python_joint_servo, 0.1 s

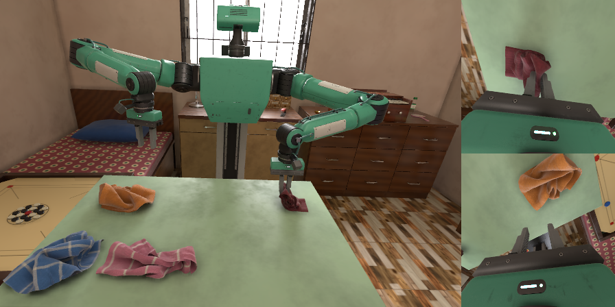R joints 121 62 -122 121 -80 79 -106, 483 -311 984, 0 0 -100, -34 -94 0, 41. L joints 82 43 -97 111 77 -82 64, 528 184 841, 2 4 -100, -9 -100 -4, 11. Torso joints 603. Base. Camera 1306 -35 1320, -92 2 -40, 0 100 4
right.servo_j([2.115, 1.082, -2.132, 2.116, -1.401, 1.380, -1.847])
right.gripper.move(0.041)
left.servo_j([1.426, 0.755, -1.697, 1.937, 1.351, -1.427, 1.124])
left.gripper.move(0.011)
torso.move(0.603)
base.move(0.000, 0.000, 0.000)

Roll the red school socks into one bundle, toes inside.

right.servo_j([2.113, 1.081, -2.133, 2.116, -1.404, 1.378, -1.846])
left.servo_j([1.392, 0.862, -1.645, 1.947, 1.424, -1.307, 1.015])
left.gripper.move(0.006)
torso.move(0.605)
